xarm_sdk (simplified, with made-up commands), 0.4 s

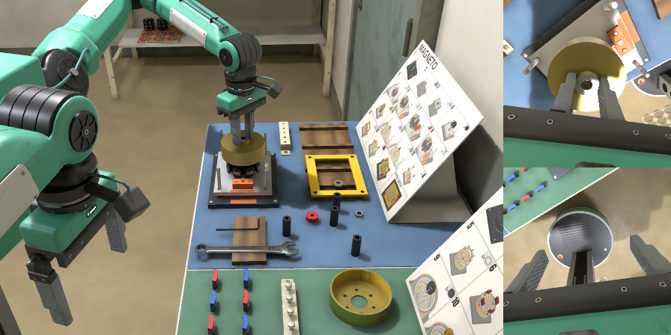R 404 -129 284, 0 0 -100, 0 -100 0, 110. L 375 489 118, 0 -1 -100, -45 -89 1, 29. Base. Camera 730 -471 731, -27 78 -57, 95 31 -2
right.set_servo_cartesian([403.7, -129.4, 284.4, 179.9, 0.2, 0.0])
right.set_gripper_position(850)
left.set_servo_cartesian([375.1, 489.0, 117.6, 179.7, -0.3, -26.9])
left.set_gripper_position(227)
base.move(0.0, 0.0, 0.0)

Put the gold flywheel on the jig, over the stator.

right.set_servo_cartesian([403.5, -129.7, 284.4, 180.0, 0.2, 0.0])
left.set_servo_cartesian([375.1, 489.3, 103.5, 179.7, -0.3, -26.9])
left.set_gripper_position(2)
base.move(0.1, 0.0, 0.0)
